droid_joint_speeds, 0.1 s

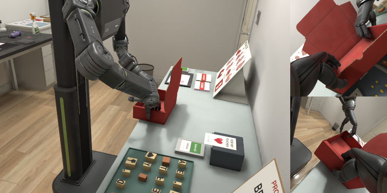R joints 56 52 -103 101 -79 29 115, 361 -134 829, 0 5 -100, -5 100 5, 9, tips 15 31 102, 19 53 105, 4 52 104, -10 52 101, -24 53 92. L joints -11 31 -58 124 -40 -64 65, 305 56 858, 26 -4 -97, -96 13 -26, 40, tips 13 -13 105, 17 -66 105, 3 -65 105, -10 -66 102, -23 -68 92. Torso joints 835. Base. Camera 589 -1135 1430, -22 87 -44, 96 27 5

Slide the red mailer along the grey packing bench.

[0.03, -0.30, 0.25, -0.52, 0.47, 0.35, -0.44, 0.81, -0.022, -0.093, 0.032, -0.009, 0.030, 0.013, -0.010, 0.002, 0.021, -0.010, 0.002, 0.011, 0.000, 0.000, 0.000, 0.33, -0.04, 0.17, -0.17, 0.43, 0.09, -0.15, 0.50, 0.000, 0.000, 0.000, 0.000, 0.000, 0.000, 0.000, 0.000, 0.000, 0.000, 0.000, 0.000, 0.000, 0.000, 0.000, 0.000, 0.000, 0.000, 0.00]
